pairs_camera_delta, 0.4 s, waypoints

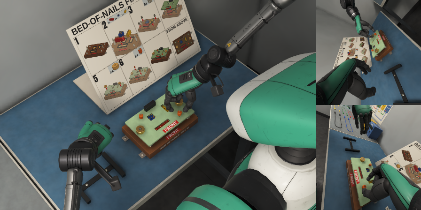R 61 11 1326, -3 66 75, -100 -1 -3, 14, tips 15 27 124, 15 67 125, 6 44 74, -10 40 66, -22 39 59. L -169 115 1191, -32 31 90, -55 71 -44, 46, tips 15 -17 124, 24 -78 126, 6 -78 126, -10 -40 66, -22 -39 60. Camera 1156, -1 -61 -80

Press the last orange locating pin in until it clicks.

R: position x=+2 y=+1 z=+1 rotation rx=+4.3 ry=-0.3 rz=-1.0 grip=+1 thumb thumb_x=+0 thumb_y=-1 thumb_z=+0 index index_x=+0 index_y=+0 index_z=+0 middle middle_x=+0 middle_y=+0 middle_z=+0 ring ring_x=+0 ring_y=+0 ring_z=+0 little little_x=+0 little_y=+0 little_z=+0 | L: position x=+0 y=+0 z=+0 rotation rx=-0.6 ry=+0.6 rz=+0.4 thumb thumb_x=+0 thumb_y=+1 thumb_z=+0 index index_x=+0 index_y=+0 index_z=+0 middle middle_x=+0 middle_y=+0 middle_z=+0 ring ring_x=+0 ring_y=+1 ring_z=-1 little little_x=+0 little_y=+0 little_z=+0
